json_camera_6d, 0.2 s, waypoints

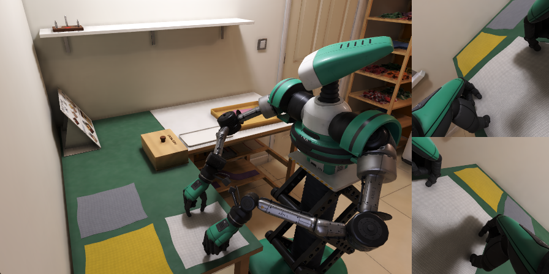R -41 298 1144, 0 88 47, -85 25 -46, 27, tips 14 16 125, 15 73 125, 7 43 74, -10 40 66, -21 39 59. L 36 385 981, 0 89 46, 95 -14 27, 25, tips 14 -20 125, 14 -75 126, 6 -44 74, -10 -41 66, -21 -39 60. Base. Camera 815, 0 -88 -47
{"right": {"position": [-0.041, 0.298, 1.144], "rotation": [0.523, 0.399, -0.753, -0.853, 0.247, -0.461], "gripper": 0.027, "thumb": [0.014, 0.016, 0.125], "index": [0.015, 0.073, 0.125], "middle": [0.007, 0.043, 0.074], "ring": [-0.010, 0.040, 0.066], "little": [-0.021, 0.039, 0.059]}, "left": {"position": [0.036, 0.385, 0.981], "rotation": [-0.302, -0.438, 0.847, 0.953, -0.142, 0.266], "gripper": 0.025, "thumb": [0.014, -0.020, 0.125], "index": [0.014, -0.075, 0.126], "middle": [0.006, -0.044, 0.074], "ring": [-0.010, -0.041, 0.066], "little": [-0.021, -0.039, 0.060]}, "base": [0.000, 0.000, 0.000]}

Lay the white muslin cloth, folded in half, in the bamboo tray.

{"right": {"position": [-0.043, 0.301, 1.146], "rotation": [0.522, 0.401, -0.753, -0.853, 0.246, -0.460], "gripper": 0.022, "thumb": [0.015, 0.013, 0.125], "index": [0.016, 0.061, 0.125], "middle": [0.007, 0.043, 0.074], "ring": [-0.010, 0.040, 0.066], "little": [-0.021, 0.039, 0.060]}, "left": {"position": [0.037, 0.389, 0.982], "rotation": [-0.301, -0.438, 0.847, 0.954, -0.144, 0.265], "gripper": 0.009, "thumb": [0.015, -0.031, 0.125], "index": [0.015, -0.062, 0.126], "middle": [0.006, -0.044, 0.074], "ring": [-0.010, -0.040, 0.065], "little": [-0.021, -0.039, 0.060]}, "base": [0.000, 0.000, 0.000]}
